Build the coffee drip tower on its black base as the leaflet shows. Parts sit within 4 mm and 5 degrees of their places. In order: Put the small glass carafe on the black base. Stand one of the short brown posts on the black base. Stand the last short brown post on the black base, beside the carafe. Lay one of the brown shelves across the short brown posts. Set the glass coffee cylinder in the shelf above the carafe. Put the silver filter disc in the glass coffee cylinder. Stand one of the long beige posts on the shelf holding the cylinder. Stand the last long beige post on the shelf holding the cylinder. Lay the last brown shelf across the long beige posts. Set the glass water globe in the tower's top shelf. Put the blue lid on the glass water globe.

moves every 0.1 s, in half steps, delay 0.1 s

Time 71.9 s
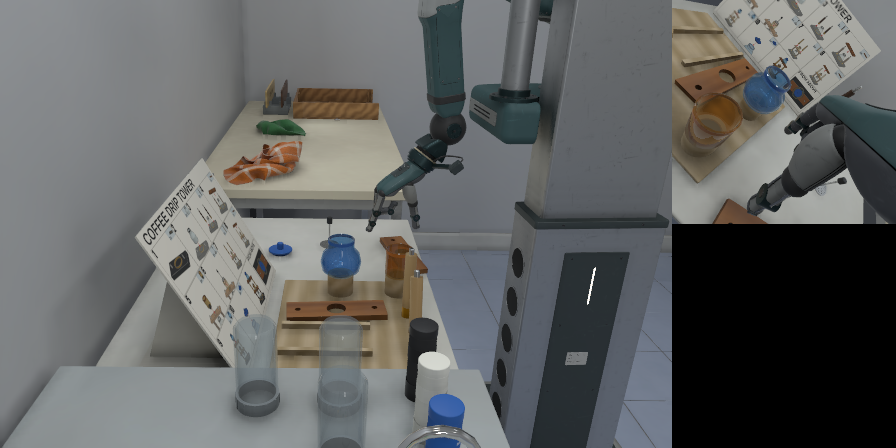C522 R530619544500600500402500481062t515494625i515598626m506544575e553479555

B543500499
B534500499
B524500500
B515500500
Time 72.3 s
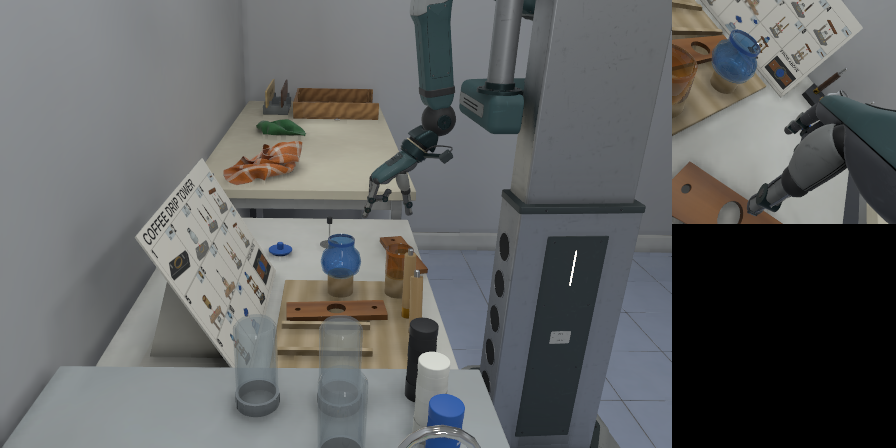C522 R529619566500600500402500481062t515494625i515598626m506544575e551479574

hold
hold
hold
hold
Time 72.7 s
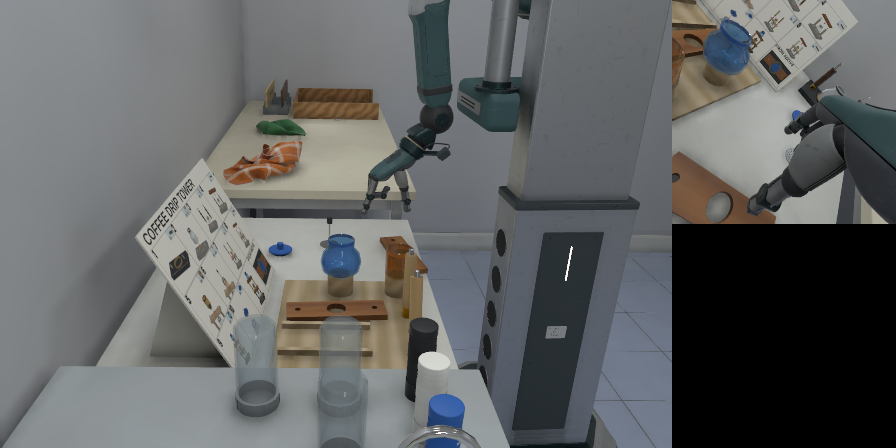C522 R528619569500600500402500481062t515494625i515598626m506544575e551479578

hold
hold
R500504519500506500500
R499510543500512500500
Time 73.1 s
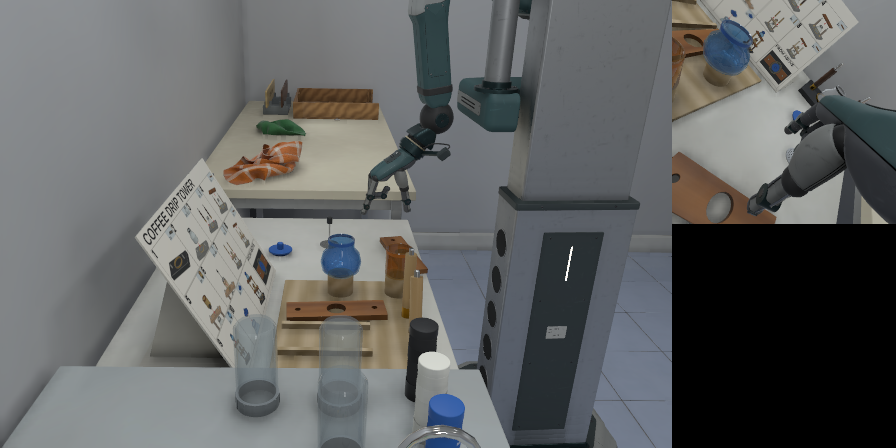C522 R528619569500600500402500481062t515494625i515598626m506544575e551479578

R496512571500520500500
R492512591500526500500
R491514601500530500500
R492516602500530500500
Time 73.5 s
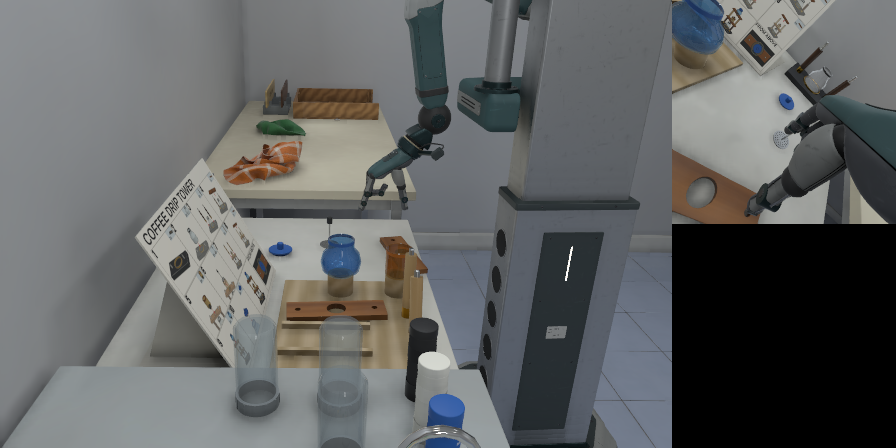C522 R527621582500600500400500494062t515494625i515598626m506544575e549481587

R497518585500524500500
R505522559500516500500
R515526516500504500500
R523526476500492500500
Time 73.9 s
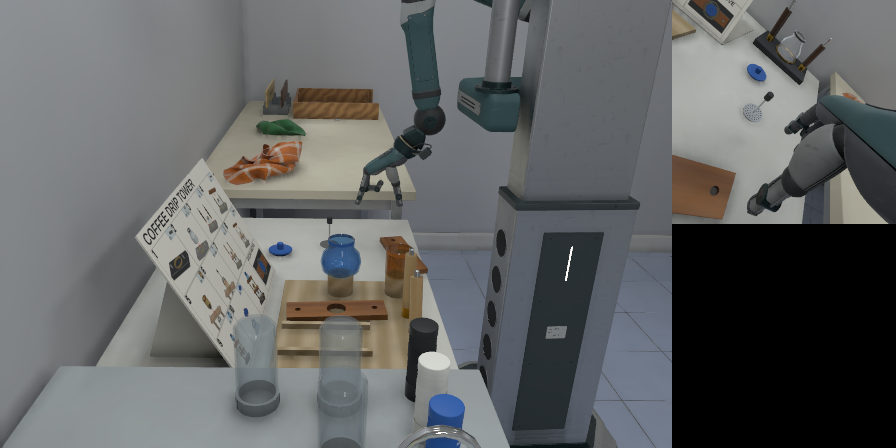C522 R527625598500600500401500512062t515494625i515598626m506544575e547485600

R529526438500480500500
R533526415500474500500
R534526405500470500500
R532524406500470500500
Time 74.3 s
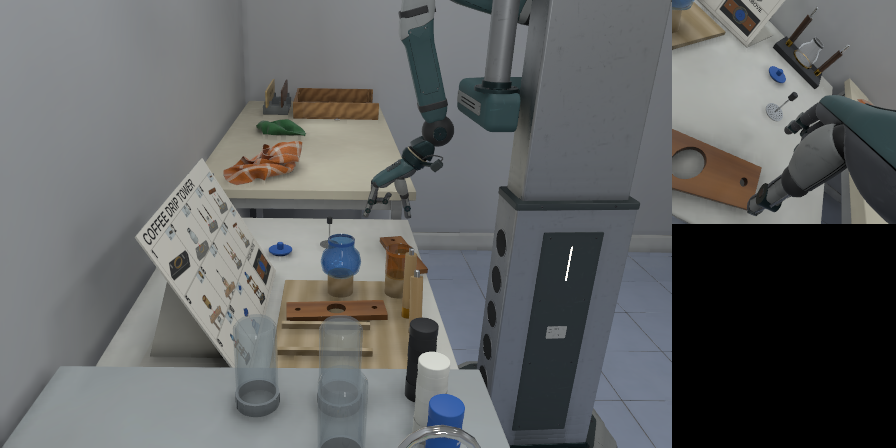C522 R532631588500600500400500501062t515494625i515598626m506544575e543492592

R526518422498474501500
R520514442498482501500
R511510469500490500500
R504504488
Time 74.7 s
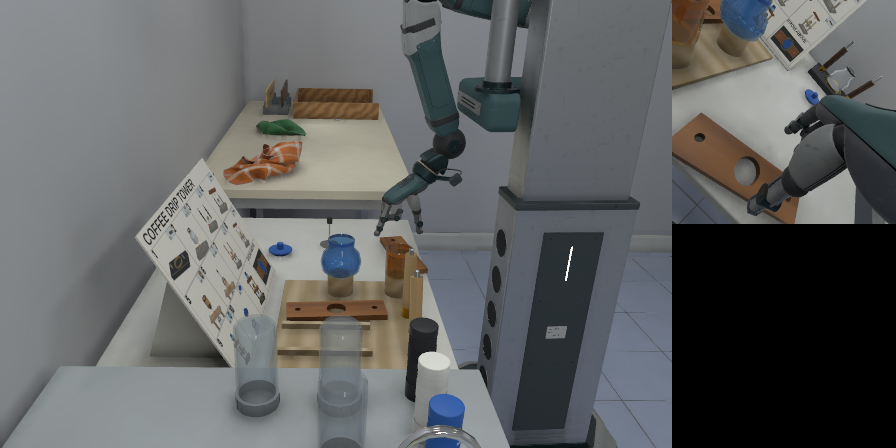C522 R538635573500600500402500483062t515494625i515598626m506544575e543497577

R501500494
hold
hold
Rt500499500i501502500m500500504
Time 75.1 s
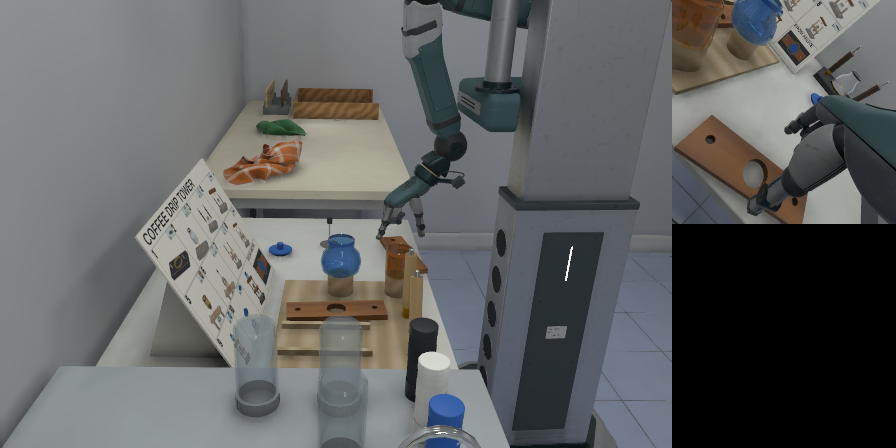C522 R538636571500600500402500481062t515494625i515598626m506544575e543498576

Rt500497499i504505499m499505522
Rt500495499i507506499m498528544
Rt500495498i507506498m499552544
Rt500496499m501553528
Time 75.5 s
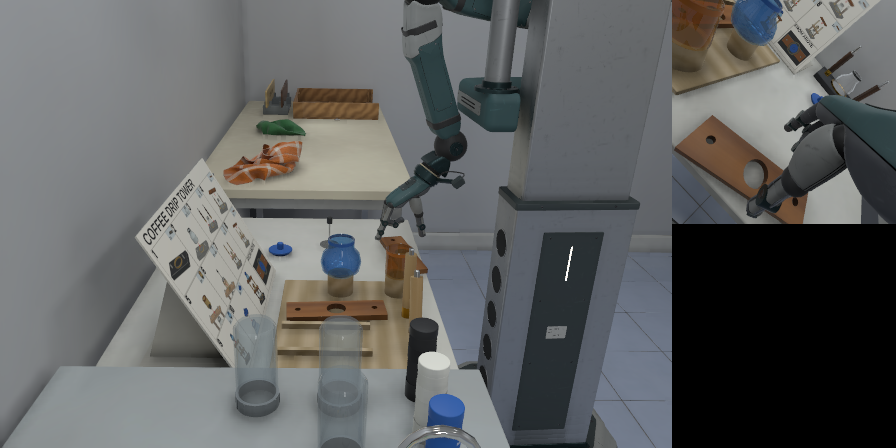C522 R538636571500600500402500481068t515492624i519603625m505548598e543498576

Rm503538508
Ri501503499m502519501
hold
R501502502t500505502i501496500m500493500
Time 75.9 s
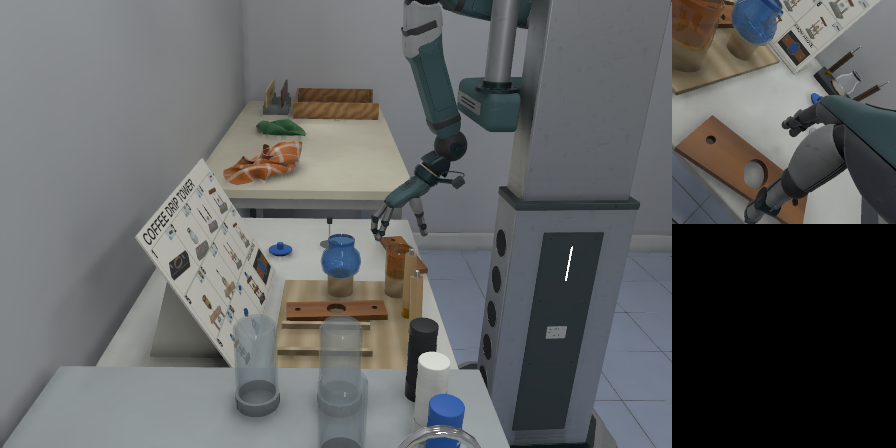C522 R538636571500600500402500481096t515488623i523602625m506603625e543498576

R505514504t500512501i501489500m500489499
R509528503t500511501m500489499
R510542505t500512501m500490500
R509548503500502500500t500507499i500500499m500494500
